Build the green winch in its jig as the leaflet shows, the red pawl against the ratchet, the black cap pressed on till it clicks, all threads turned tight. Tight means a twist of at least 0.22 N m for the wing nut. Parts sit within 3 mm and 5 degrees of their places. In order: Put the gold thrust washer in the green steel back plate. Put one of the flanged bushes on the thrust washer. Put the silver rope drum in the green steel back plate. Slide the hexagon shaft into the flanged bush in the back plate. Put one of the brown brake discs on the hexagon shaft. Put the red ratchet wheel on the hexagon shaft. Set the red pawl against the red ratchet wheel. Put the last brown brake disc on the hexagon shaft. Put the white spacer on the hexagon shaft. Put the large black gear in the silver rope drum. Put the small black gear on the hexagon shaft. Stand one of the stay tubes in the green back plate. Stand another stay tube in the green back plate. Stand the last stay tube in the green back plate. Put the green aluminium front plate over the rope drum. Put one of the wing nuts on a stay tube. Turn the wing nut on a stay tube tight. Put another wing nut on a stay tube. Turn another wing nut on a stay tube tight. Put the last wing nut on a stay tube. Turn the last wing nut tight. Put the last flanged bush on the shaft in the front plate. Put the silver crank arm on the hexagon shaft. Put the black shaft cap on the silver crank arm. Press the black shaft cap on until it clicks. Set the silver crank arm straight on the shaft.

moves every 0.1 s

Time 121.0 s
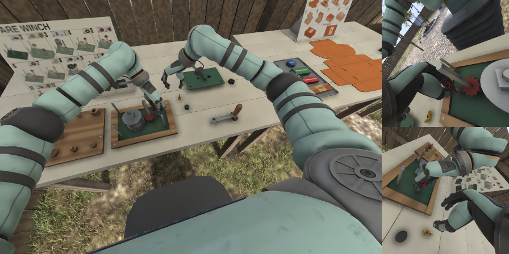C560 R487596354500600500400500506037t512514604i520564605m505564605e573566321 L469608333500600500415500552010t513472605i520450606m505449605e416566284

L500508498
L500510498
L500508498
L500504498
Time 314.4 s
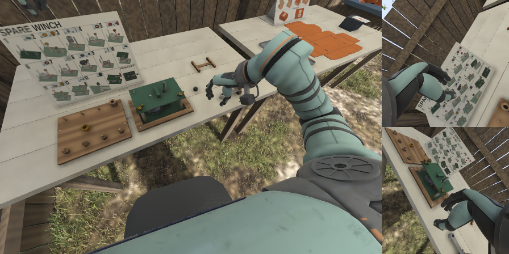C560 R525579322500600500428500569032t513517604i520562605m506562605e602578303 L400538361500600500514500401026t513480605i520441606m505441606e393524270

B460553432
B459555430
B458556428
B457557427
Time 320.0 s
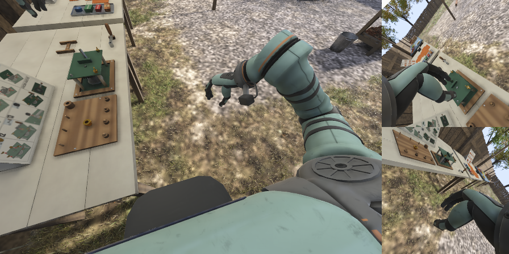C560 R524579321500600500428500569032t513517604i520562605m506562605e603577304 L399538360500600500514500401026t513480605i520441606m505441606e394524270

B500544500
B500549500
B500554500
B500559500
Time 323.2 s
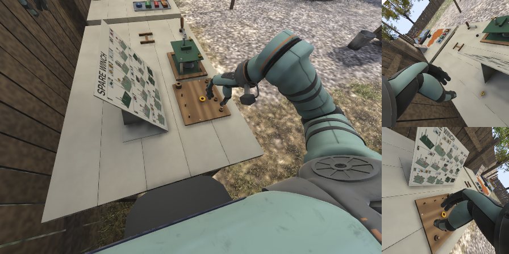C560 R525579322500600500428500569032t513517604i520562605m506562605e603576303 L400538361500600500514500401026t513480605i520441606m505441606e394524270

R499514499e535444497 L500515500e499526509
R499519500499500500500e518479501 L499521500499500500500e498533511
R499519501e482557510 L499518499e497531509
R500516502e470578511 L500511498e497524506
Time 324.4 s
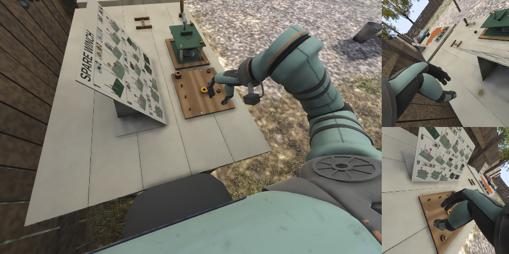C563 R526579317501600498428502569032t513517604i520562605m506562605e606574300 L402540356500600500513500401026t513480605i520441606m505441606e393530269

L499540507
L498545508
L498548508500499500500
L499548509
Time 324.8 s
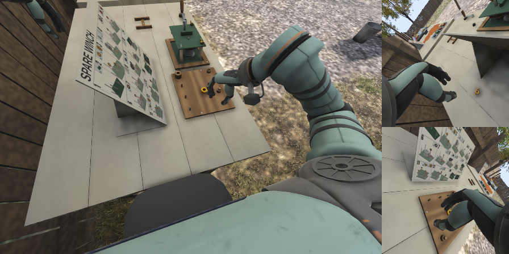C563 R527579317501600498428502569032t513517604i520562605m506562605e606574300 L401561361500600500514500401026t513480605i520441606m505441606e391541269

L500546508
L500544507500499500500
L501541506500497500500
L502539504500497500500
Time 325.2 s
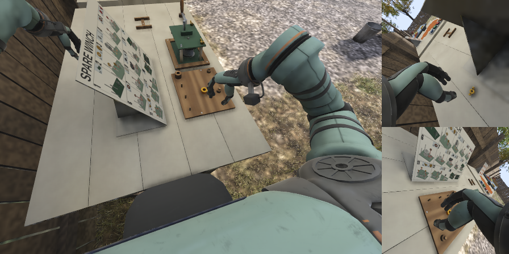C563 R527579317501600498428502569032t513517604i520562605m506562605e606573300 L401581364500600499517499401026t513481605i520441606m505441606e392551270

L503537503501497500500
L502534503501496500500
L503532502500495500500
L504532502500495500500
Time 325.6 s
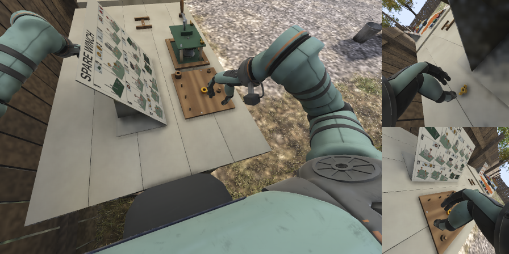C563 R527579317501600498428502569032t513517604i520562605m506562605e606574300 L402596366500600499523499403026t513481605i520441606m505441606e394559270

L503529501500496500500
L503525500500497500500
L502515500501498500500
hold
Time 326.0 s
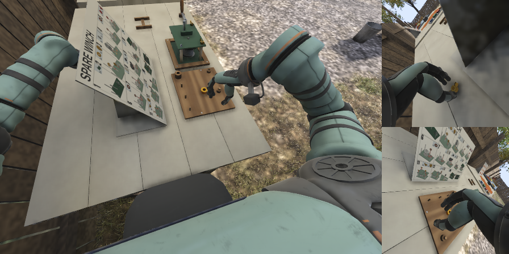C563 R527579317501600498428502569032t513517604i520562605m506562605e606574300 L403606367500600500527500404026t513481605i520441606m505441606e396564271

L500499499
hold
hold
L500504498
L500510498
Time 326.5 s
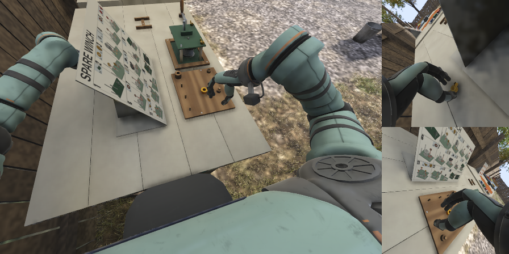C563 R527579317501600498428502569032t513517604i520562605m506562605e606574300 L403607367500600500527500404026t513481605i520441606m505441606e396565271

L500510499500499500500
L500507499
L501504498
hold
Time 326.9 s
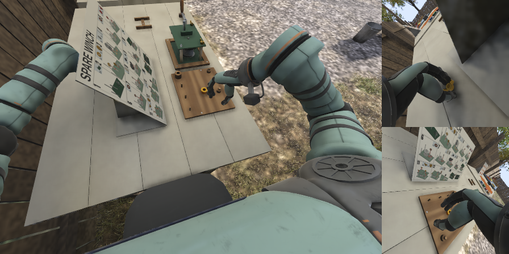C563 R527579317501600498428502569032t513517604i520562605m506562605e606574300 L403611367500600500528500404026t513481605i520441606m505441606e397566270

hold
hold
Lt500494500i500507500m500506500
hold
Lt500494500i500507500m500506500
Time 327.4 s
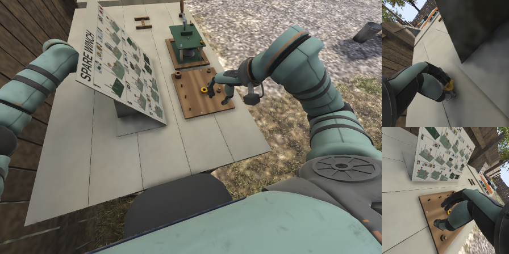C563 R527579317501600498428502569032t513517604i520562605m506562605e606574300 L403611367500600500528500404018t513477605i521446606m505445606e397566271

Lt500494500i500507500m500506500
Lt500494500i500507500m500506500
L500499499t500496499i499508499m500506499
Lt500496499i499504499m500502499
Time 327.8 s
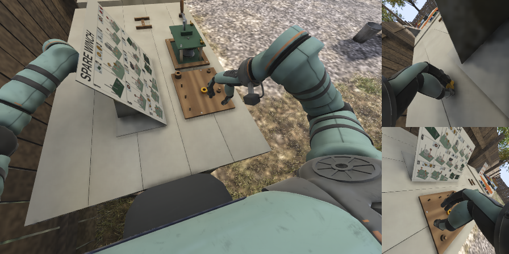C563 R527579317501600498428502569032t513517604i520562605m506562605e606574300 L403611367500600500528500404010t513474605i521452606m505450606e397566271

Lt501490497i498504498m500503498
Lt502485495i498505497m500505497
Lt502484495
Lt502486495i499506497m499506497
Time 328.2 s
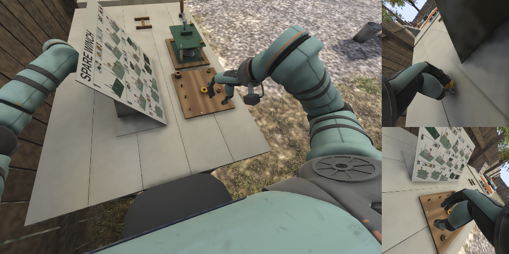C563 R527579317501600498428502569032t513517604i520562605m506562605e606574300 L403611367500600500528500404008t513472605i520452606m506450606e397566271

Li499507498
hold
hold
L499484498500501500500
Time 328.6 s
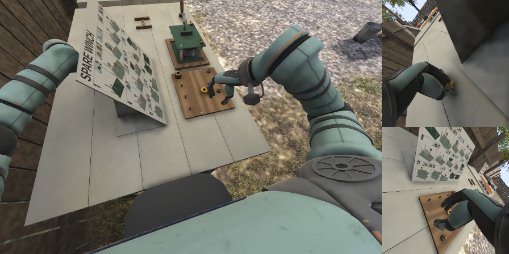C563 R527579317501600498428502569032t513517604i520562605m506562605e606574300 L403611367500600500528500404008t513472604i521452606m505450605e397566271

L498468498500503500500
L497455496500505500500e493478501
L496448494500506500500e492474500
L496445493500506500500
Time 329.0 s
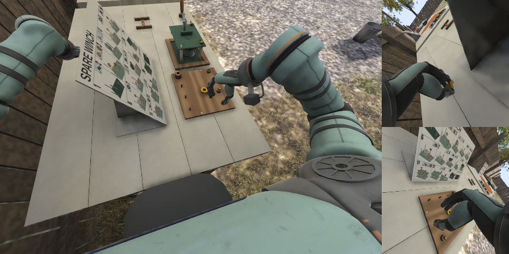C563 R527579317501600498428502569032t513517604i520562605m506562605e606574299 L402594366500600500522500402008t513472604i521452606m505450605e394558270

L497445493500506500500
L498445493500505500500
L499446492
L500446491499501500500
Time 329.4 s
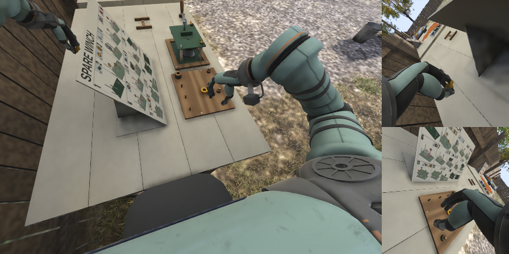C563 R527579317501600498428502569032t513517604i520562605m506562605e606574300 L401570363500600500515500401008t513472604i521452606m505450605e392547270

L501445490
L502445490500500500500
L502446490
L502446490
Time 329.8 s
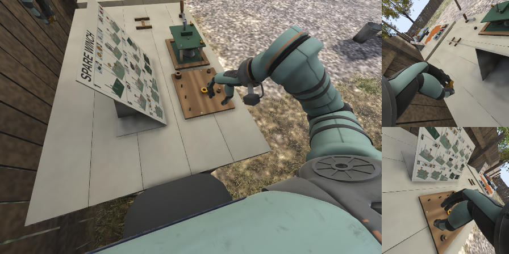C563 R527579317501600498428502569032t513517604i520562605m506562605e606574300 L401547359500600500514500401008t513472604i521452606m505450605e393535270

L502448490
L502455492t501488496i498508497
L502465493
L501480495
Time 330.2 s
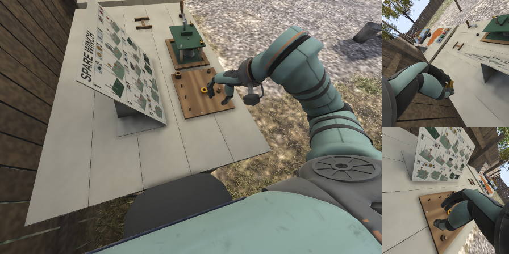C563 R526579317501600498428502569032t513517604i520562605m506562605e606574300 L402528356500600500514500401008t513472604i521452606m505450605e398523272

L500492498
hold
hold
hold
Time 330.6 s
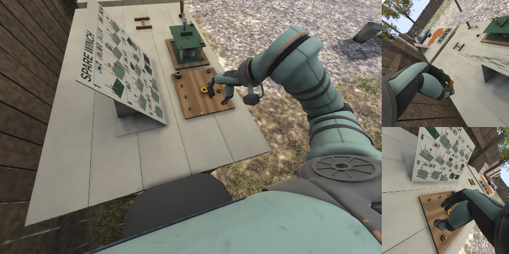C563 R526579317501600498428502569032t513517604i520562605m506562605e606574300 L402526356500600500514500401008t512472604i521452606m505450605e398522272

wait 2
B501500498
L500499498 B502499496
B502499496
B501497499
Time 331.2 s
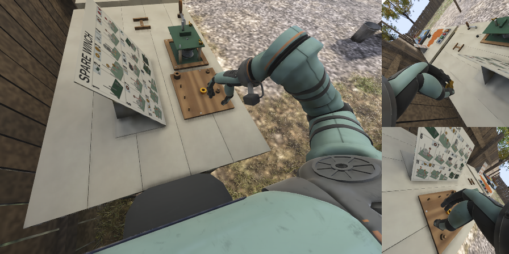C563 R527579317501600498428502569032t513517604i520562605m506562605e606574300 L402526356500600500514500401008t512472604i521452606m505450605e398522272

B500491500
B500483500
B500475500
B500468500
